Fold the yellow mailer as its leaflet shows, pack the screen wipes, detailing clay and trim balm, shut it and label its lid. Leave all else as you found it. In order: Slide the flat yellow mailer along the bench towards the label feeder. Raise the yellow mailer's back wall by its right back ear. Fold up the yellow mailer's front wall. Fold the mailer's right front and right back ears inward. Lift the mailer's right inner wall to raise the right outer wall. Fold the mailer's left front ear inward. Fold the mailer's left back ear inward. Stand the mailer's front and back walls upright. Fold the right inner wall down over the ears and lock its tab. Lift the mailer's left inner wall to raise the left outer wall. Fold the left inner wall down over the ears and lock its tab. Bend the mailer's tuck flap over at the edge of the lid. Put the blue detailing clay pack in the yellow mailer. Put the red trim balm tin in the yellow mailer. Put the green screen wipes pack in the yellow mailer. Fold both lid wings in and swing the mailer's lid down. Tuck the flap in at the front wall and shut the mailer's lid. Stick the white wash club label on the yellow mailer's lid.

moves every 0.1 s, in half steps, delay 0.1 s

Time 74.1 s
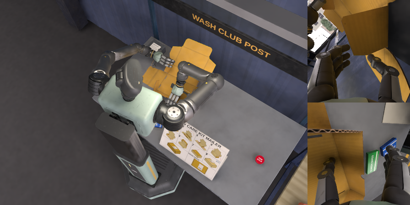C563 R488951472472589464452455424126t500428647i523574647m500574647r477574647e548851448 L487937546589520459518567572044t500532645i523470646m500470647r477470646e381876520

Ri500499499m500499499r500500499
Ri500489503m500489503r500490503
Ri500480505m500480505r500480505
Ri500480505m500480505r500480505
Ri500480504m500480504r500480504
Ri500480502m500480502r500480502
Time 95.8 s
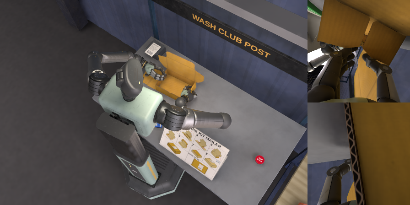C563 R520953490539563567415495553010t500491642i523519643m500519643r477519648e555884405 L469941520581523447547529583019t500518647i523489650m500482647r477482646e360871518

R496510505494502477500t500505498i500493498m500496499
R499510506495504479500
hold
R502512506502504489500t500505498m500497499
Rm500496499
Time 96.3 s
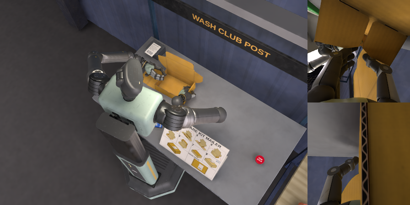C563 R518953490544564563415508552006t500493642i523518643m500516643r477519648e551886413 L469941520582522447547529584020t500519647i523489650m500482647r477482646e360871518

Ri500493498
R504512507504506495500
R503506508502510499500
R501500509499512503500
R500502510494510494500e484478576
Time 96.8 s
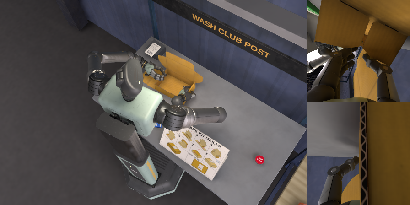C563 R518953490545565561416507554006t500493642i523517643m500516643r477519648e551886412 L469941520582522447547529583020t500519647i523489650m500482647r477482646e360871518

R498504508490504482500e476434644
R504504509491502480500
R507504507494504480500e469450601
R506508506497504485500e469466569
R508512504502504489500i500491497e474482547
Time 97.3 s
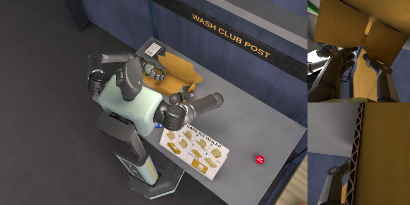C563 R518953491551565556417519553006t500493642i523519643m500516643r477519648e547874435 L468941520582522447547529584020t500519647i523489650m500482647r477482646e360871518

R508516504505504489500i500492498e478486539
R508518504
R508520504508504490500i500493498
R508522504
hold
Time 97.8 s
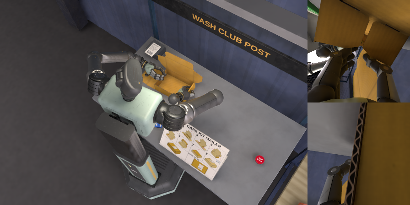C563 R518952491552564557417520553006t500493642i523519643m500516643r477519648e548873435 L468941520582522447547529583020t500520647i523490650m500482647r477482646e360871518

hold
R505516504502506492500e476492533
R504508507498508494500e488496515
R503506508501508494500e486494522
R503506508504508492500e482490534
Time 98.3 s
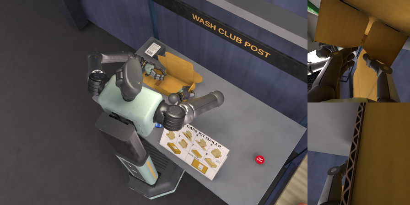C563 R518953491553565554419521555006t500493642i523520643m500516643r477519648e549874433 L468941520582522447547529583020t500520647i523490650m500482647r477482646e360871518

R503508505
R503512505507502493500
R504514502507500493500
R507514503i500494498e488492518
R506516501506498494500e492496513
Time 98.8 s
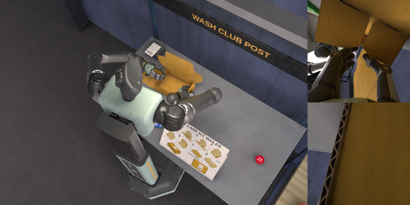C563 R517953491556563554421521558006t500491643i523517642m500514642r477519648e547872437 L468941520582522447547529583020t500520647i523490650m500482647r477482646e360871518

R506518501507498493500e488496518
R507518500e486496519
Re486498522
hold
hold
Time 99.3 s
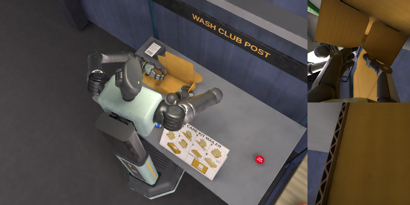C563 R517953491557562554422521558006t500490643i523516641m500514642r477519648e548872437 L468941520582522447547530583020t500520647i523490650m500482647r477482646e360871518

R507518500 L498512497498500501500
R506520501
R506522501509496492500
hold
Rm500498499
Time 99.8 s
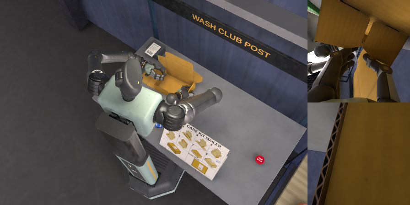C563 R517953491557562554422522559006t500489643i523515641m500513642r477519648e547872437 L468941520581522446547530583020t500520647i523490650m500482647r477482646e360871518

Ri500495499m500497499
Ri500494498m500496498
Rm500495498
hold
R504512499504496495500
R504506499501496497500
R506498501502494499500
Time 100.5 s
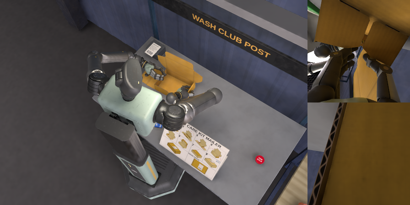C563 R517954491558563552422522559005t500489643i523515641m500512641r477519648e547873436 L468941520581522446547530583020t500520647i523490650m500482647r477482646e360871518

R506492501501494502500
R503490501508494512500 L498510497
R499490498517494522500
R499490498521494527500
R499490498520492525500
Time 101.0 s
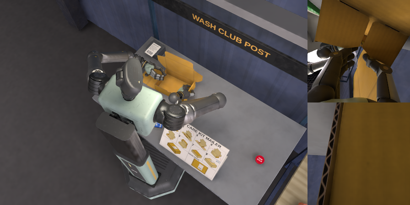C563 R517952492547566558419506558005t500488644i523512640m500511641r477519648e554876424 L468941520581522446547530583020t500519647i523489650m500482647r477482646e360871518

R499492498516492516500i500498499m500498499
hold
Rt500509496i500497499m500496498
hold
Rt500495499i500503499m500503499r500503499
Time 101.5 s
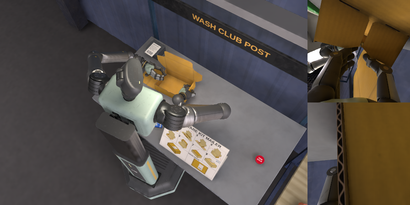C563 R518951492541566564417497556005t500489644i523511640m500512641r477519648e557878414 L469941520581522446547530583020t500520647i523489650m500482647r477482646e360871518

Rt500496498
R498498501502500499500
R500498500t500496498i500503499m500503499r500504499
Rt500494499i500503499m500504500r500504500
Rt500493500i500503499m500504500r500504500
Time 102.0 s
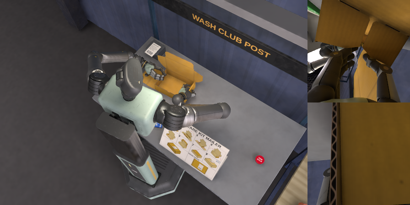C563 R517951492541565564417497556015t500483642i523516639m500516640r477523646e556878415 L468941520581522446547530583020t500520647i523490650m500482647r477482646e360871518

Rt500494502i500503499m500505501r500505500
Rt500498502i500503499m500505501r500505500
Ri500504500m500505501r500505500
Ri500505501m500505501r500504500
Ri500506501m500505500r500503500
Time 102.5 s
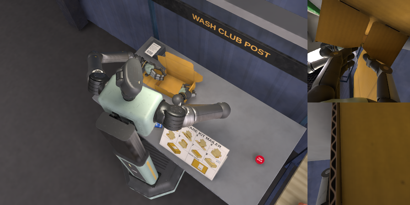C563 R517951492541565564417497556027t500478644i523522639m500523641r477529647e556877416 L468941520581522446547530583020t500520647i523490650m500482647r477482646e360871518

Ri500507502m500505500
Ri500507502m500504500
Ri500507501m500505500
Ri500505500m500505500
R499500496i500504499
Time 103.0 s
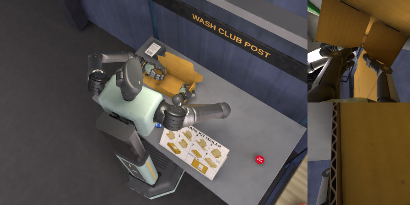C563 R517951492541565564417497556033t500479644i523532641m500529641r477531647e556877416 L468941520581522446547530583020t500520647i523490650m500482647r477482646e360871518

Rm500503500
Ri500502498
R498498497
Ri500499499
Ri500497500
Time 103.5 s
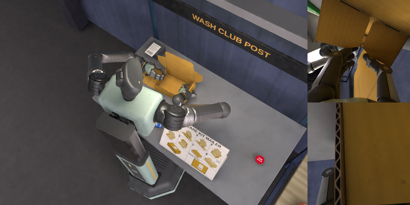C563 R517951492541565564417497556036t500479644i523535639m500532641r477531647e556877416 L468941520581522446547530583020t500520647i523490650m500482647r477482646e360871518

Ri500496501
R498496497501500502500t500501501i500503508m500501505r500497500
R498490494503498505500t500503501m500499505r500495500
R500490493507498510500
R501496494509498513500t500504500m500497501r500495500
